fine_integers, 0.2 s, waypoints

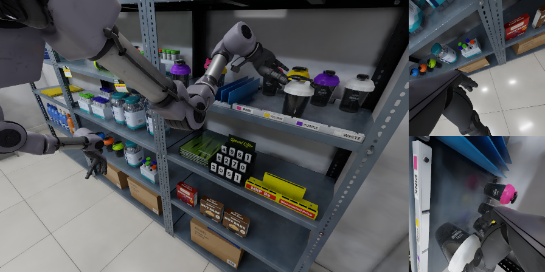R 597 -518 1369, -11 -89 -45, 94 6 -35, 96, tips 15 -11 123, 26 103 125, 5 105 125, -16 105 122, -40 101 104. L 330 263 858, -50 0 -87, -85 -18 49, 96, tips 15 12 123, 26 -105 124, 5 -106 125, -16 -106 122, -40 -102 103. Base. Camera -137 -516 1529, 80 32 -50, 39 -92 3
59722,-51757,136935,13866,18354,-12277,9600,1492,-1128,12313,2563,10269,12535,500,10498,12542,-1601,10515,12165,-3955,10122,10363,32979,26286,85772,21158,-17660,-5655,9600,1503,1197,12309,2592,-10543,12443,500,-10620,12530,-1612,-10638,12166,-3973,-10204,10317,0,0,0

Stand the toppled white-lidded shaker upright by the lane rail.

60688,-51810,136881,16630,16604,-12461,9600,1500,-1137,12311,2543,10411,12494,500,10470,12538,-1610,10516,12162,-3951,10127,10422,32994,26262,85775,21152,-17655,-5647,9600,1500,1195,12310,2591,-10540,12445,500,-10616,12531,-1612,-10638,12166,-3972,-10202,10319,0,7,-1
